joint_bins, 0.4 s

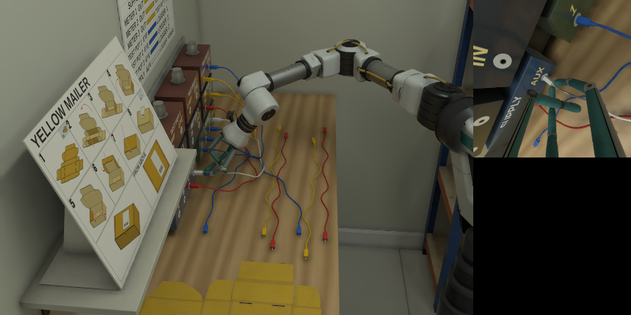R joints 102 82 -98 100 -118 59 49, 639 -520 63, 57 -24 -79, -73 30 -62, 36, tips 0 53 154, 9 6 199, -8 5 199. Torso joints 255. Base. Camera 891 946 1038, -20 -82 -53, -97 25 -3

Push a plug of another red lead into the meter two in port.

128 158 138 184 118 152 151 54 128 128 128 128 128 128 127 130 128 128 128 128 128
